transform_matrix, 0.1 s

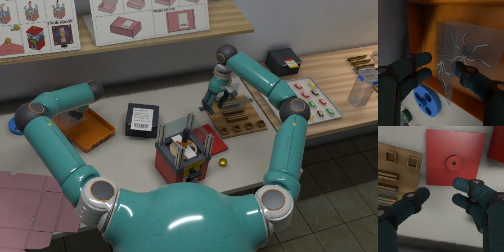R 615 -134 174, 0 1 -100, -59 81 1, 29, tips 0 -23 146, 12 23 147, -12 22 147. L 684 409 58, 43 46 -77, -53 -57 -63, 24, tips 0 22 145, 12 -19 146, -12 -19 147. Base. Camera -631 142 1318, 70 -11 -70, -3 -99 12
right matrix: -0.805 -0.593 -0.004 0.615 -0.593 0.805 0.006 -0.134 0.000 0.007 -1.000 0.174; gripper: 0.029; thumb: 0.000 -0.023 0.146; index: 0.012 0.023 0.147; middle: -0.012 0.022 0.147
left matrix: 0.732 -0.525 0.435 0.684 -0.682 -0.567 0.463 0.409 0.003 -0.635 -0.773 0.058; gripper: 0.024; thumb: 0.000 0.022 0.145; index: 0.012 -0.019 0.146; middle: -0.012 -0.019 0.147
base: 0.000 0.000 0.000

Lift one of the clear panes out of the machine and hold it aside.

right matrix: -0.815 -0.579 -0.014 0.588 -0.579 0.815 0.022 -0.127 -0.001 0.026 -1.000 0.198; gripper: 0.016; thumb: 0.000 -0.017 0.144; index: 0.012 0.018 0.145; middle: -0.012 0.017 0.145
left matrix: 0.732 -0.562 0.386 0.679 -0.682 -0.606 0.411 0.406 0.003 -0.564 -0.826 0.045; gripper: 0.025; middle: -0.012 -0.020 0.147
